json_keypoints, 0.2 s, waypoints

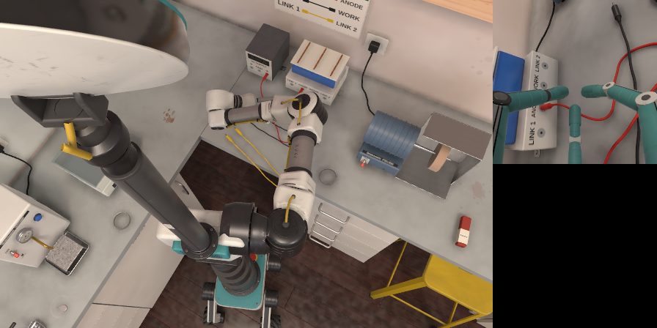R 596 -158 977, 26 -80 -54, -16 52 -84, 18, tips 0 -15 200, 14 8 199, -13 8 200. Base. Camera -176 -207 2282, 37 12 -92, 11 -99 -8
{"arm": {"points": [564.6, -62.6, 1042.8, 599.2, -168.2, 993.5, 593.0, -148.3, 961.4], "thumb": [0.0, -15.5, 199.9], "index": [13.8, 7.9, 199.2], "middle": [-13.2, 7.8, 199.6]}, "base": [0.0, 0.0, 0.000]}

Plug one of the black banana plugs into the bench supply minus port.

{"arm": {"points": [550.9, -105.0, 1043.7, 553.3, -214.3, 990.6, 552.8, -192.3, 959.1], "thumb": [0.0, -16.0, 199.3], "index": [14.1, 8.3, 199.3], "middle": [-13.0, 7.9, 199.6]}, "base": [0.0, 0.2, 0.000]}
